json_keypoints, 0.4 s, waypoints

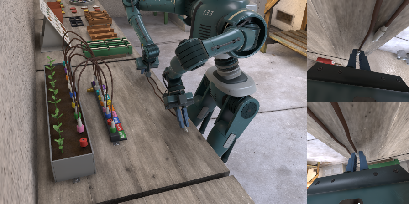R 295 -266 35, -1 -63 -77, 100 -3 1, 11. L 289 258 35, -1 63 -78, -100 -4 -2, 11. Base. Camera 729 1196 744, -27 -82 -51, -95 31 0
{"right": {"points": [296.3, -190.2, 127.3, 280.0, -265.8, 34.3, 310.5, -266.8, 34.7]}, "left": {"points": [290.3, 182.5, 128.4, 273.9, 257.7, 35.1, 304.5, 258.8, 35.7]}, "base": [0.0, 0.0, 0.000]}

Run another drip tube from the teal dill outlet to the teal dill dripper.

{"right": {"points": [327.1, -232.6, 190.0, 323.2, -264.1, 73.8, 343.2, -267.8, 76.0]}, "left": {"points": [318.4, 224.3, 190.5, 317.8, 257.4, 74.7, 337.2, 261.4, 77.5]}, "base": [-0.2, 0.0, 0.000]}
